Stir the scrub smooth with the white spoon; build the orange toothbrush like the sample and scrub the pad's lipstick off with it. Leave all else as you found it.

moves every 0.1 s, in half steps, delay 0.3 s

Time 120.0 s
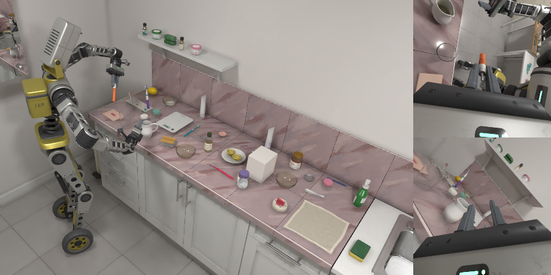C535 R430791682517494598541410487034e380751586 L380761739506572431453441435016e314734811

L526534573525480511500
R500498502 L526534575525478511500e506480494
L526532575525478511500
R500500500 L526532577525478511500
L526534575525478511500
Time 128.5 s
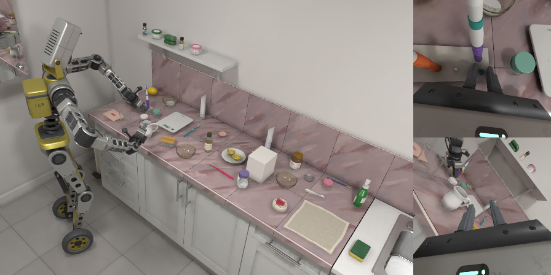C535 R434791679519499598542410491034e379750586 L420826788552575541563500422013e338747795

hold
L496476498e498476504
L490446497500502502500
L480420497500506502500
L468410502500510500500
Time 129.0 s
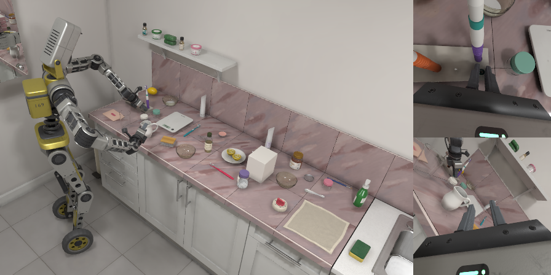C535 R434791679519499598542410491034e379750586 L420826788551575541563500422013e337745795

L457410515500514500500e436434544
L445418527500516500500e424438544
L440434538500516500500
L438452544500514500500
L447472547
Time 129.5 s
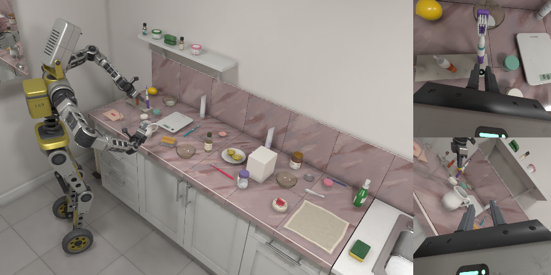C535 R434791679519499598542410491034e379750586 L411804790555575537556500417013e324729805

L461486544500504502500
L480496527
L495500510500500500500
hold
L500500500
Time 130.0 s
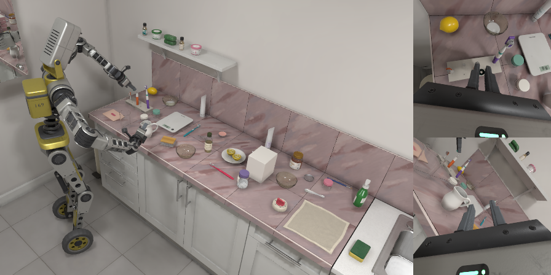C535 R434791679519499598542410491034e379750586 L398795801558575532548500412013e306726813

hold
hold
L512502507
L523506513e518498493
L527508514
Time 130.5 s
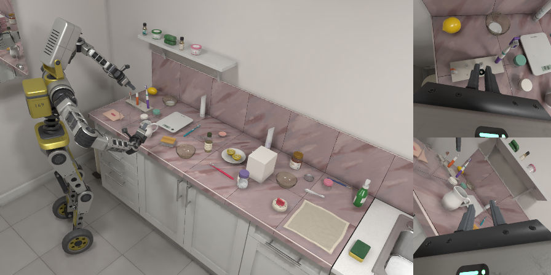C535 R434791679519499598542410491034e379750586 L397795802558575532548500412013e305726813

L525508515
L515510509
L506512502
L500518500
L500522500
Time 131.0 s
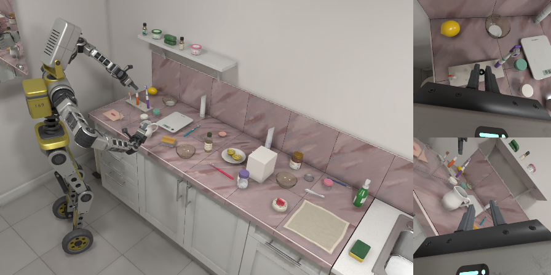C535 R434791679519499598542410491034e379750586 L403796805558575532549500413013e310727811

L500522500
L500516500
L500508500
hold
hold
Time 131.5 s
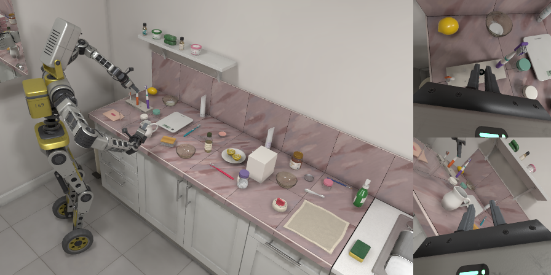C535 R434791679519500598542410491034e379750586 L403801805558575532548500412013e311730812

hold
hold
L500500500500500500510
L500500500500500500508
hold
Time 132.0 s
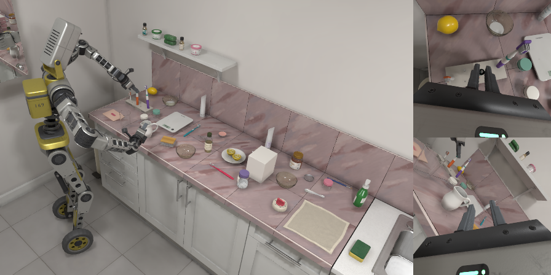C535 R434791679519499598542410491034e379750586 L403802805558575532548500412013e311730812

hold
L492490496
L479472489
L471458486500502500505
L467454488500508500500
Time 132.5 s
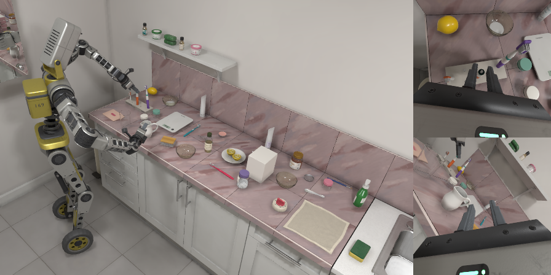C535 R434791679519499598542410491034e379750586 L403802805558575532548500412021e310729812

L470470498500518500500
L478496509500528502500
L485514519500532502500e451524517
L487516521498534500500e453532515
L485518521498536500500e453534513
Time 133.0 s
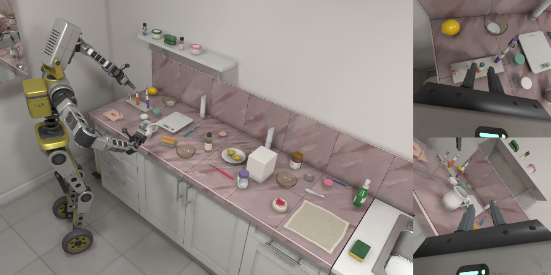C535 R434791679519499598542410491034e379750586 L396793803560575526540500408026e299726815

L485516521500536502500e462524508
L487516521502536502500
L487516521502536500500
L485516521500536500500
L483516521500536500500
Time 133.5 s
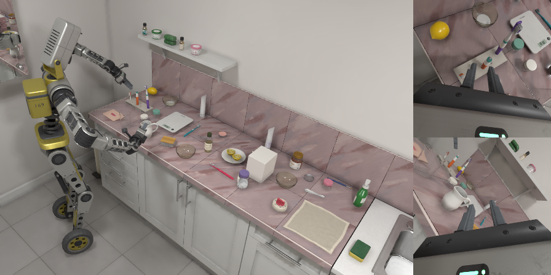C535 R434791679519499598542410491034e379750586 L392797808565576505509500400026e288733818

L485516521500536500500
L485516521500536500500
L483516519500536502500
L483516519502536500500
L483516519502536500500
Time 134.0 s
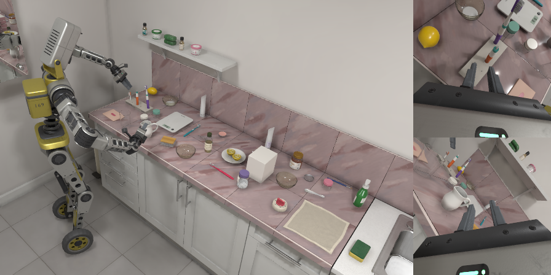C535 R434791679519499598542410491034e379750586 L388802814563576484476500403026e284740818

L483516521500536500500
L481524523500534500500
L476540529500528500500
L481550525500520500500
L498552508
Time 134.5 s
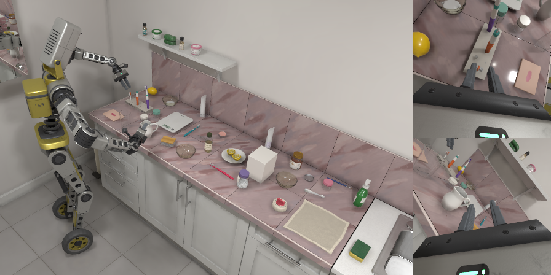C535 R434791679519500598542410491034e379750586 L383806820554576465446500416026e288746818

L510540495
L506520496
hold
hold
hold
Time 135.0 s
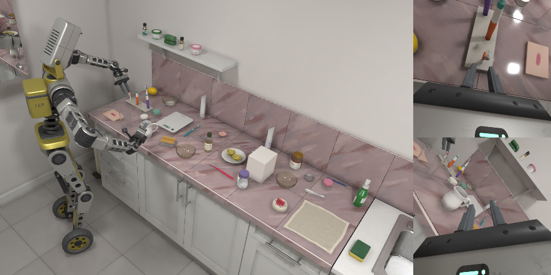C535 R434791679519500598542410491034e379750586 L382818823550576459436499423026e292752818

hold
L512516493
L521530485502500500500
L525536481e528510494
L521532483
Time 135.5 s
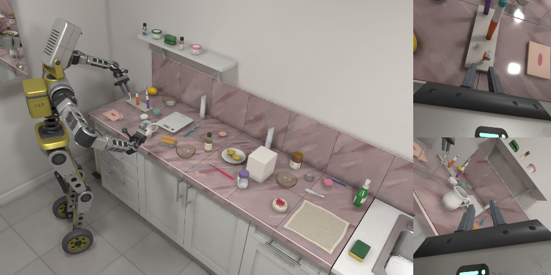C535 R434791679519499598542410491034e379750586 L382818823550576459437500423026e293752817

L515522487
L510514491
L506506498
hold
hold
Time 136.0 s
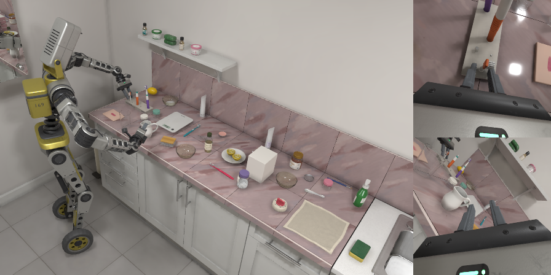C535 R434791679519500598542410491034e379750586 L387826819550577459437500423026e299755816

L500500500500500500474
hold
hold
hold
hold
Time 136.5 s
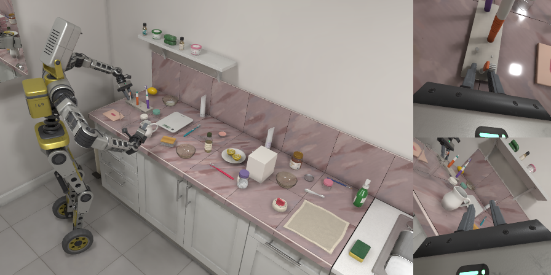C535 R434791679519499598542410491034e379750586 L387826819550577459437500423011e299755816

hold
L500476500
L500448498
L502424494
L505412488
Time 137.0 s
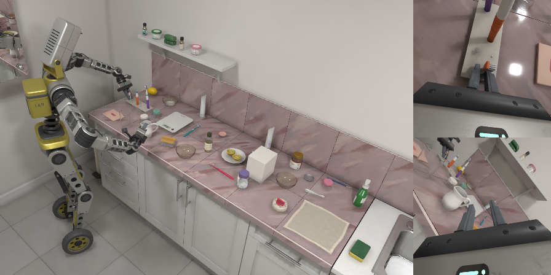C535 R434791679519499598542410491034e379750586 L387826819550577459437500423011e298754816

L511412483500490500500
L515426481500476500500
L513454483500468500500
L513480487498464500500e486472501
L513494489498462500500e492474500
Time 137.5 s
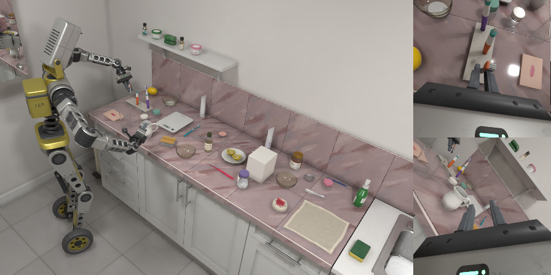C535 R434791679519499598542410491034e379750586 L389805816552577463441501419011e292744818

L511496489500462500500e494470498
L509496489500462500500
L509496489500462500500e504472496
L511492489500462500500e506484498
L509494489500462500500e506498500
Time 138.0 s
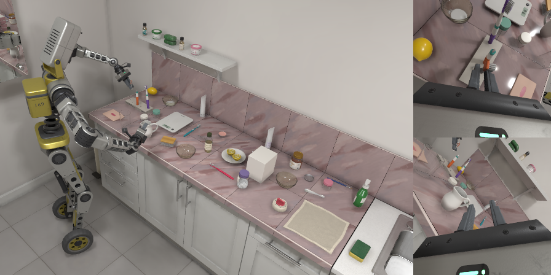C535 R434791679519500598542410491034e379750586 L392801813561577482471501404011e290736818

L510496491500460500500e516492497
L510498491498460500500e520492497
L510494491498462500500e522496497
L508494492500462500500e530496494
L507496490500460500500
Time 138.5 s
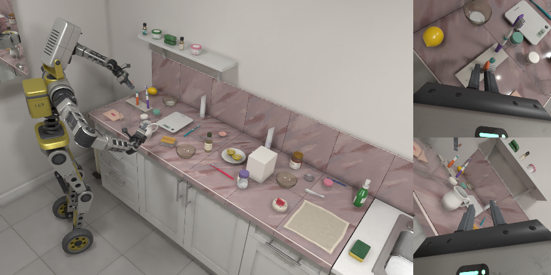C535 R434791679519499598542410491034e379750586 L395799810564577505506501400011e293733817

L507494490500460498500
L507496490500462500500
L507494490500462500500
L505496490500462500500
L505496488500462500500e547492483
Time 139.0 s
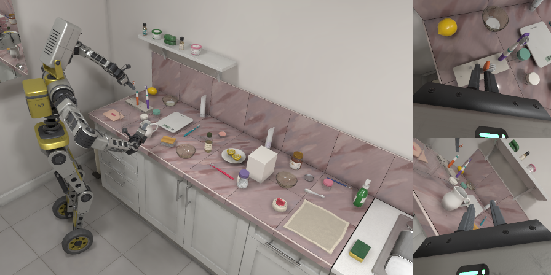C535 R434791679519499598542410491034e379750586 L397798807559576527541500409011e302732815

L505496488500462500500e551490479
L505494488500462500500
L503494488500462500500
L503496488500462500500
L503496488500462500500
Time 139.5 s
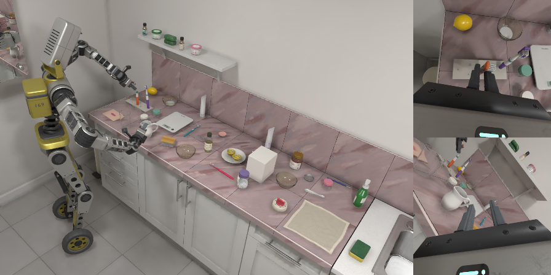C535 R434791679519499598542410491034e379750586 L399796804546576545570500429011e314731810

L503496486500462500500
L503496488500466500500
L503496490500472500500
L502498494
L500500498500496500500
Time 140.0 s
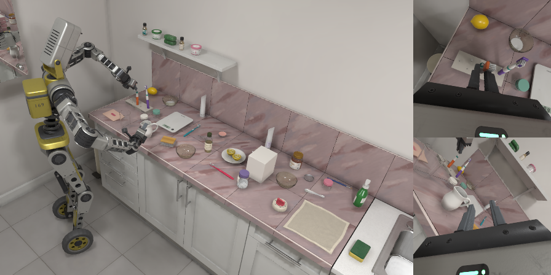C535 R434791679519500598542410491034e379750586 L399795800527576558591500458011e327732803

hold
L500500500
hold
hold
L505502512
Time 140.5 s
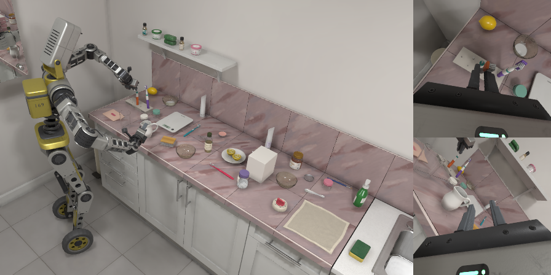C535 R434791679519500598542410491034e379750586 L400795799521576561594500467011e329732802

L509506525
L510508531
L510508527e500498500
L507510516
R500500500 L504512504
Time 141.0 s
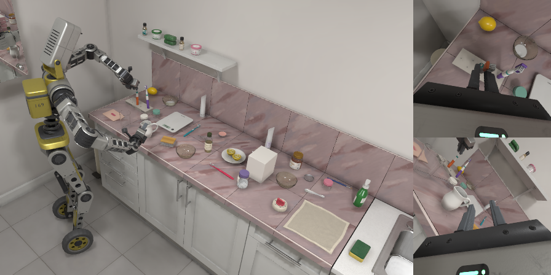C535 R434791679519500598542410491034e379750586 L401795802521577561594500467011e328733802

L500514500
L500512500
hold
L500508500
hold
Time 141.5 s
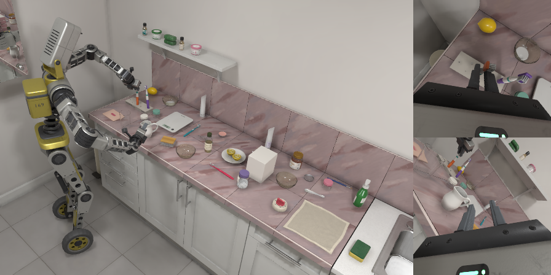C535 R434791679519499598542410491034e379750586 L402798805522576561594500467011e329733802

hold
hold
L500514498
L498524498
L498532500
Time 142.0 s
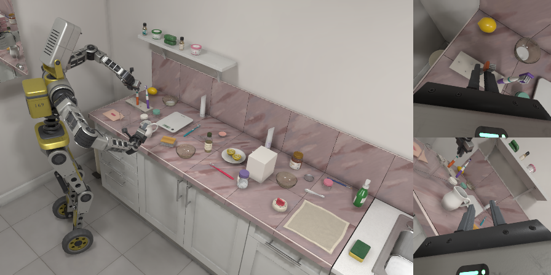C535 R434791679519499598542410491034e379750586 L402799805522576561594500467011e329734802

L498538500
hold
L496532500
hold
hold
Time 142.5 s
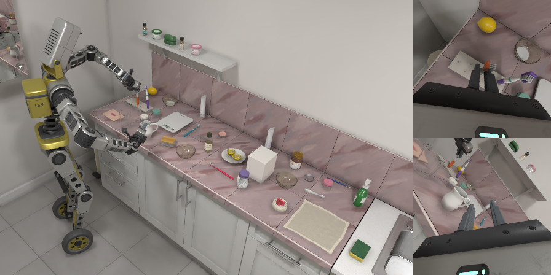C535 R434791679519499598542410491034e379750586 L403800805523575562594499467011e330735802

hold
L498520500
L496508500
L498496500
L498486500
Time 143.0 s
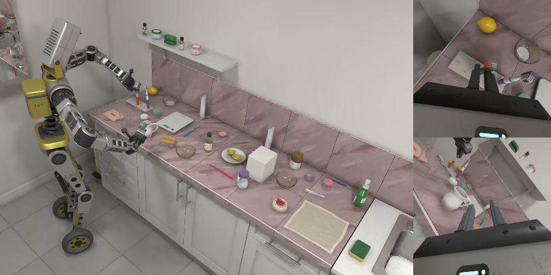C535 R434791679519499598542410491034e379750586 L402801805523575562594499467011e330735802

L500484500
hold
hold
hold
hold
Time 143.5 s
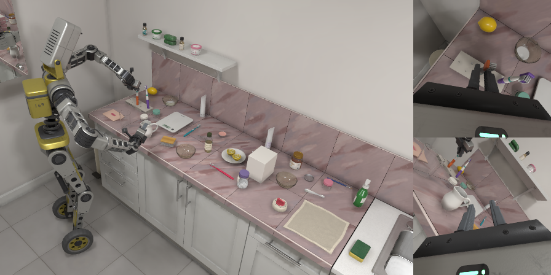C535 R434791679519499598542410491034e379750586 L402798805522577561594500466011e329734802

L500506500
L500514500500500500515
hold
L500504500
hold
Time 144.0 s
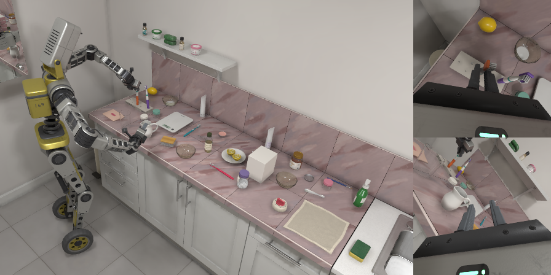C535 R434791679519499598542410491034e379750586 L402799805522577561594500466011e329734802

L500498498
L495480486
L490458473500500500510
L488440469
L488430473
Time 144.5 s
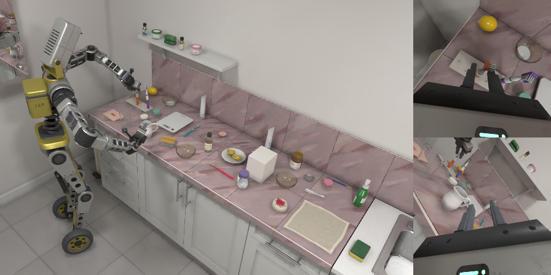C535 R434791679519500598542410491034e379750586 L402800805521577561594500467026e329734802

L491414488
L496402504e478448499
L499396512500504500500
L499400514500510498500
L499422512502520494500
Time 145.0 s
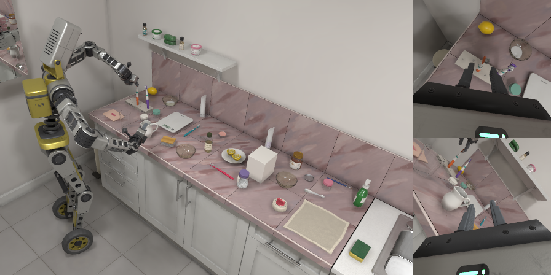C535 R434791679519499598542410491034e379750586 L399780799522576561594500466036e326723802

L501448510503528490500
L502474508505532490500
L502490506505534490500
L502500502503534488500
L500500502503534488500
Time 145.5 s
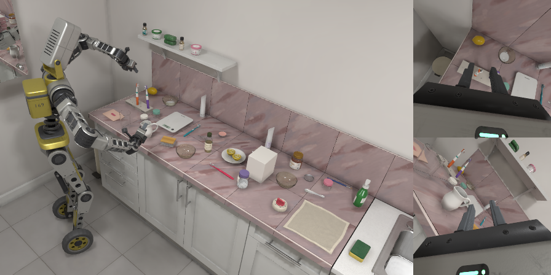C535 R434791679519499598542410491034e379750586 L399760802536574557587496451036e315717806

L500500502503534490500
L502500502503534488500e447514521
L502498502503534488500
L498496500503534488500
L498498500501534488500
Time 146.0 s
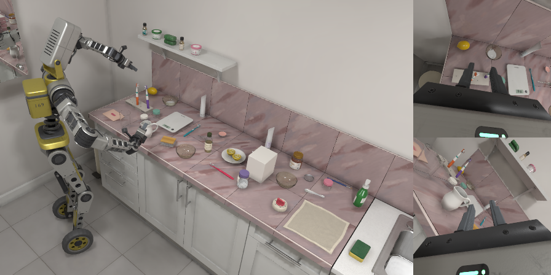C535 R434791679519499598542410491034e379750586 L400759803560567544566490426036e302721813

L498498500501534486500
L498498500503534486500
L498498500503534486500
L496496500501534484500
L494496502501532484500
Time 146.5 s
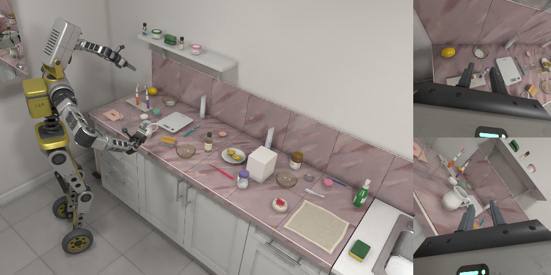C535 R434791679519499598542410491034e379750586 L399758803578557524538486409036e288728817

L494498502503532484500
L494498502503532482500
L494496502503530480500
L492494502505528480500
L492494504505526480500
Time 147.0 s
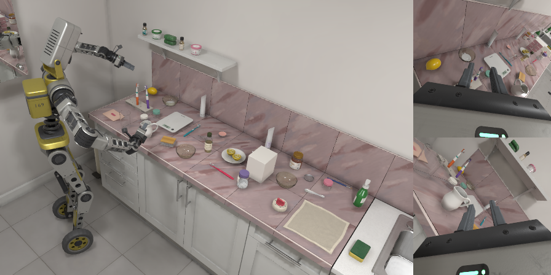C535 R434791679519499598542410491034e379750586 L398758803589545498506485401036e277734818

L490494507505524478500
L488496507509524475500
L486498507510524473500
L486526507509518475500
L488568507507512484500
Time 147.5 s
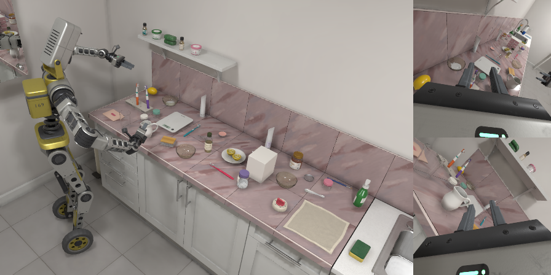C535 R434791679519499598542410491034e379750586 L396756805594527477480490403036e272743818

L492596506504506492500
L494606502502504496500
L494608500
L496608502
L496608502
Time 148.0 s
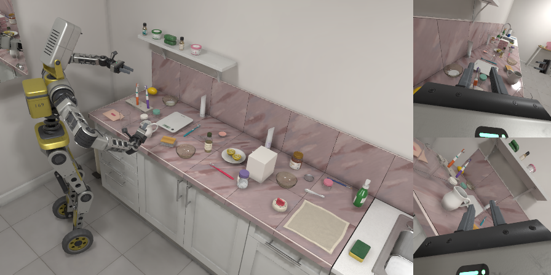C535 R434791679519500598542410491034e379750586 L393771807593514467467499406036e270757816

L494608502
L494606502
L496604502
L510582497
L527552490
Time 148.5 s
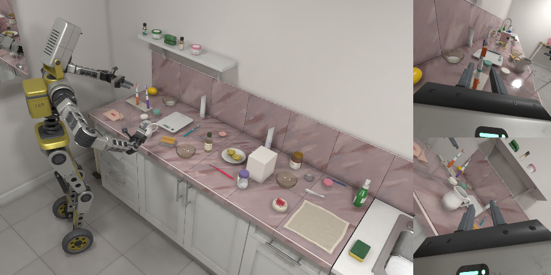C535 R434791679519500598542410491034e379750586 L391800808593514467467500406036e273773812

L527524490
L514508495
hold
hold
L518502493
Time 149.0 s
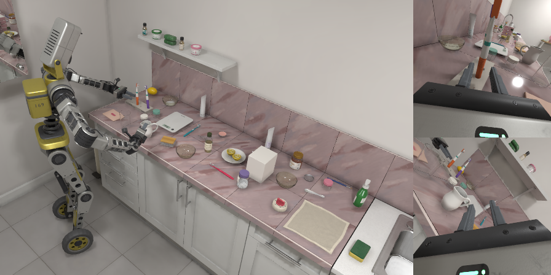C535 R434791679519500598542410491034e379750586 L395816806593514467466500406036e279782808

L533504488
L541506486
L539506488
L529504490
L518502493
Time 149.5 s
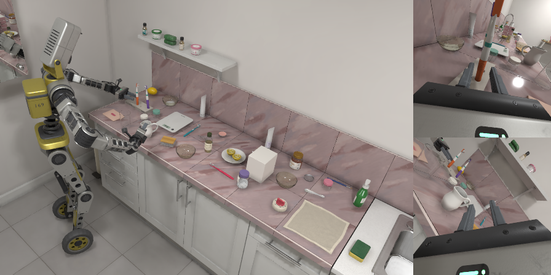C535 R434791679519500598542410491034e379750586 L400816805593514467466500406036e284784807

L508502498500498500500
hold
hold
L500500500500500500464
L500500500
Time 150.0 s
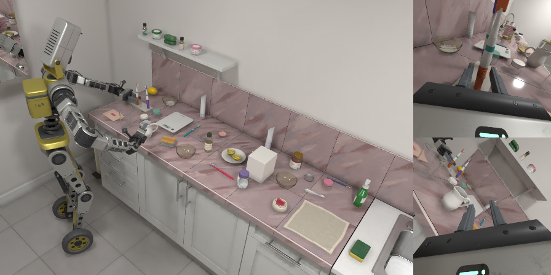C535 R434791679519499598542410491034e379750586 L406817803593514467467500406036e288785806

hold
hold
hold
hold
L500476500
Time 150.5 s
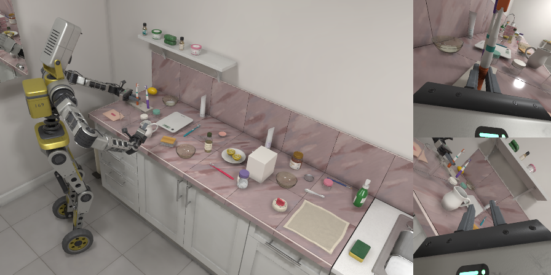C535 R434791679519499598542410491034e379750586 L406817803594514467467500406016e288785806

L498452502
L493436514
L488436529500500502500
L479448551497496512500
L472464568493490522500
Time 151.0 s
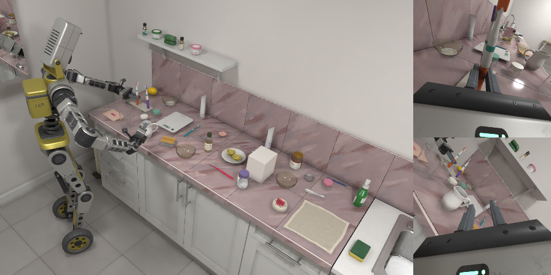C535 R434791679519499598542410491034e379750586 L406810803594514468467500406016e286780809

L470476572492484529500
L472482568494482530500
L476486562496478530500
L475488560496476528500
L477488555496474526500
